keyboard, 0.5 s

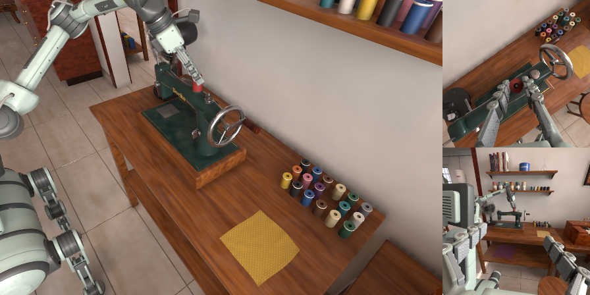R -591 255 62, 68 7 73, 70 20 -68, 116. L -54 366 670, 48 87 13, 27 0 -96, 28. Camera 682, 3 70 71, 100 -5 0

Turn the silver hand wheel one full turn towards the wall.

L> z17
